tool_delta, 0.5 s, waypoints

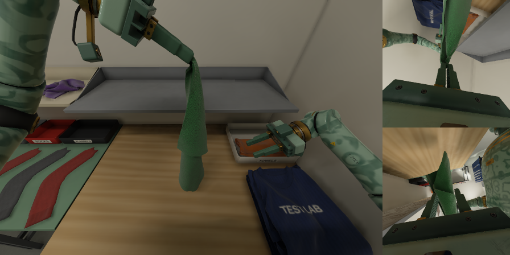R 209 329 282, -90 43 -10, 11 -1 -99, 41. L -11 48 271, 81 57 13, -11 -6 99, 5. Base. Head 0 40. Camera 611, 0 64 76, 100 0 0

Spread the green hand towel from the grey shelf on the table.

R500500500 L500500500500500500502 B500500500
